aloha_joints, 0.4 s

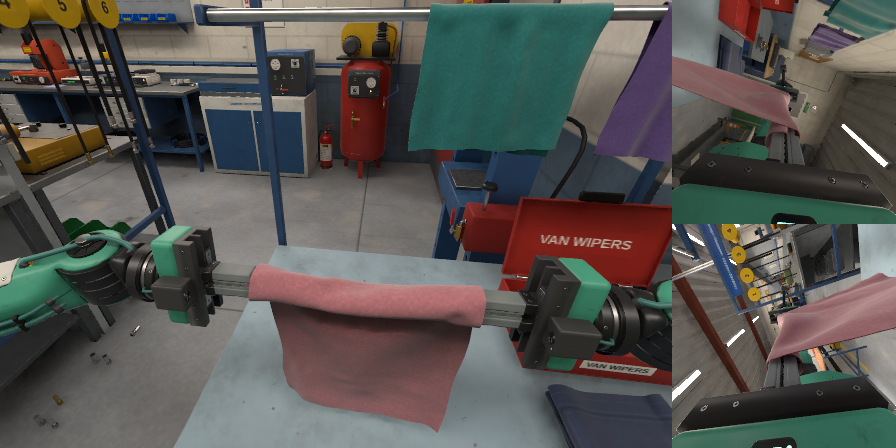R joints 72 69 -69 136 -16 26 -156, 393 -82 353, -1 100 1, -13 0 -99, 2. L joints 72 77 -70 135 -9 33 -163, 396 127 353, 0 -100 0, 13 0 99, 2. Torso joints 609. Base. Head 8 32. Camera 142 13 602, 84 12 -53, 14 -99 0
[1.260, 1.338, -1.213, 2.355, -0.152, 0.568, -2.847, 0.02, 1.253, 1.208, -1.202, 2.381, -0.287, 0.446, -2.721, 0.02, 0.609, 0.000, 0.000, 0.000, 0.139, 0.559]

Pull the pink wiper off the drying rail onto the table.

[1.156, 1.304, -1.226, 2.381, -0.233, 0.513, -2.839, 0.00, 1.064, 1.260, -1.127, 2.392, -0.323, 0.493, -2.749, 0.00, 0.609, 0.000, 0.000, 0.000, 0.140, 0.558]
